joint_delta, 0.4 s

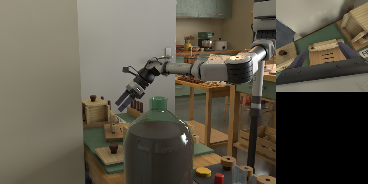R joints -31 76 93 100 142 66 -62, 861 -216 143, 66 -19 -73, -27 -96 0, 104. Torso joints 646. Base. Camera 1323 931 432, -43 -89 -18, -90 43 -1

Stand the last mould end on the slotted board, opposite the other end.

R368497516671498585453502 B500500500
